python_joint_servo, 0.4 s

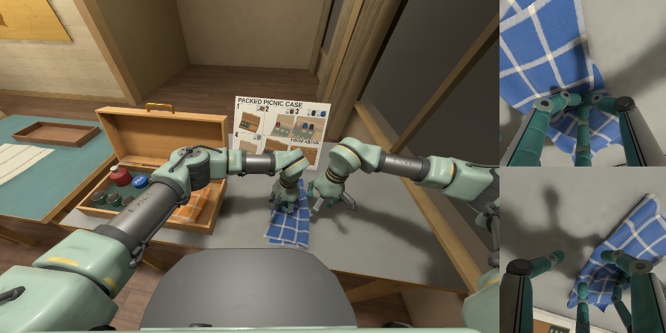R joints 78 54 -90 116 -130 98 130, 432 -255 859, 0 4 -100, 13 99 4, 63, tips 0 -40 147, 34 20 147, -34 20 147. L joints 76 -7 -96 76 -133 99 136, 449 -133 813, 0 -1 -100, 14 99 -1, 5, tips 0 12 144, 9 -6 144, -8 -3 143. Torso joints 356. Base. Head 0 46. Camera 106 -3 1392, 69 0 -72, -1 -100 0
right.servo_j([1.363, 0.944, -1.573, 2.028, -2.268, 1.718, 2.272])
right.gripper.move(0.063)
right.move_thumb(0.000, -0.040, 0.147)
right.move_index(0.034, 0.020, 0.147)
right.move_middle(-0.034, 0.020, 0.147)
left.servo_j([1.331, -0.120, -1.669, 1.328, -2.321, 1.722, 2.382])
left.gripper.move(0.005)
left.move_thumb(0.000, 0.012, 0.144)
left.move_index(0.009, -0.006, 0.144)
left.move_middle(-0.008, -0.003, 0.143)
torso.move(0.356)
base.move(0.000, 0.000, 0.000)
head.move(-0.007, 0.799)

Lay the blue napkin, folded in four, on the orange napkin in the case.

right.servo_j([1.363, 0.943, -1.573, 2.025, -2.268, 1.719, 2.271])
right.gripper.move(0.064)
right.move_middle(-0.035, 0.020, 0.147)
left.servo_j([1.328, -0.103, -1.672, 1.342, -2.321, 1.720, 2.382])
left.gripper.move(0.043)
left.move_thumb(0.000, 0.029, 0.147)
left.move_index(0.026, -0.015, 0.147)
left.move_middle(-0.026, -0.015, 0.147)
